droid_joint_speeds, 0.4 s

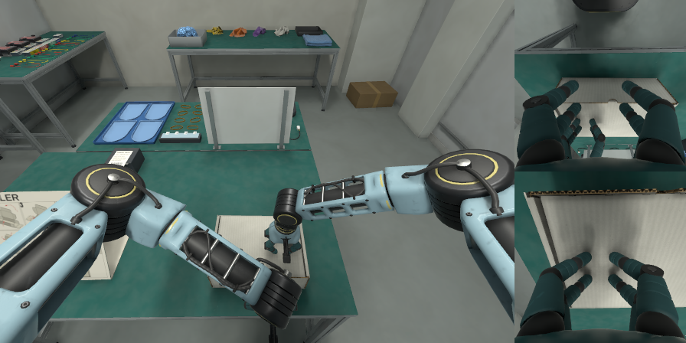R joints 87 19 -125 90 81 -53 -12, 456 -74 109, 8 0 -100, 2 100 0, 23, tips 19 -19 131, 19 20 131, -19 20 131, -19 -20 131. L joints 80 4 -119 113 53 -75 30, 307 -31 135, 27 0 -96, 1 100 0, 58, tips 18 37 131, 19 -37 131, -19 -37 131, -19 37 131. Torso joints 797. Base. Head 0 45. Camera 135 -1 749, 71 0 -71, 0 -100 0

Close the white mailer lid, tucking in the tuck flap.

[0.12, 0.07, 0.06, 0.15, 0.05, -0.10, 0.00, 1.00, 0.000, 0.038, -0.014, 0.000, -0.051, -0.019, 0.000, -0.050, -0.018, 0.000, 0.052, -0.017, 0.28, 0.46, -0.03, 0.44, 0.06, -0.03, -0.19, 0.65, 0.000, -0.022, 0.002, 0.000, 0.021, 0.001, 0.000, 0.019, 0.000, 0.000, -0.019, 0.000, 0.000, 0.000, 0.000, 0.000, 0.00, 0.00]
